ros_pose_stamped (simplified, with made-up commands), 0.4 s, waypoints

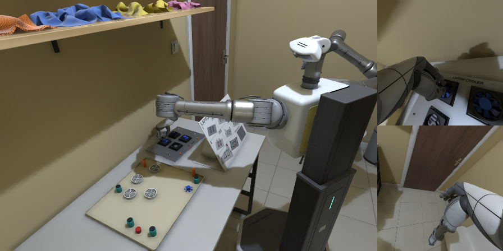R 426 -523 362, 0 0 -100, 100 0 0, 104, tips 9 -10 133, 25 112 135, 7 113 135, -11 113 131. L 630 468 50, 0 0 -100, -26 -96 0, 1, tips 17 -41 133, 25 -59 135, 7 -59 134, -11 -44 71. Base. Camera -539 856 819, 78 -38 -49, -46 -89 -5
right_pose: {position: {x: 0.4261, y: -0.5227, z: 0.3620}, orientation: {x: -0.707, y: -0.707, z: 0.000, w: 0.001}}
right_gripper: {position: 0.1037}
right_thumb: {thumb_x: 0.0088, thumb_y: -0.0100, thumb_z: 0.1331}
right_index: {index_x: 0.0249, index_y: 0.1122, index_z: 0.1349}
right_middle: {middle_x: 0.0065, middle_y: 0.1127, middle_z: 0.1353}
right_ring: {ring_x: -0.0114, ring_y: 0.1131, ring_z: 0.1313}
left_pose: {position: {x: 0.6304, y: 0.4678, z: 0.0497}, orientation: {x: -0.991, y: 0.133, z: 0.000, w: 0.002}}
left_gripper: {position: 0.0012}
left_thumb: {thumb_x: 0.0171, thumb_y: -0.0414, thumb_z: 0.1332}
left_index: {index_x: 0.0251, index_y: -0.0590, index_z: 0.1348}
left_middle: {middle_x: 0.0068, middle_y: -0.0586, middle_z: 0.1337}
left_ring: {ring_x: -0.0107, ring_y: -0.0437, ring_z: 0.0707}
base: {forward: 0.0000, left: 0.0000, turn_left: 0.000}

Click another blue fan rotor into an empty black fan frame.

right_pose: {position: {x: 0.4261, y: -0.5236, z: 0.3615}, orientation: {x: -0.707, y: -0.707, z: 0.000, w: 0.001}}
left_pose: {position: {x: 0.6289, y: 0.4660, z: 0.0333}, orientation: {x: -0.991, y: 0.134, z: 0.001, w: 0.000}}
left_gripper: {position: 0.0000}
left_thumb: {thumb_x: 0.0182, thumb_y: -0.0566, thumb_z: 0.1272}
left_index: {index_x: 0.0238, index_y: -0.0509, index_z: 0.1314}
left_middle: {middle_x: 0.0062, middle_y: -0.0509, middle_z: 0.1310}
left_ring: {ring_x: -0.0107, ring_y: -0.0437, ring_z: 0.0654}
base: {forward: -0.0001, left: -0.0001, turn_left: 0.000}
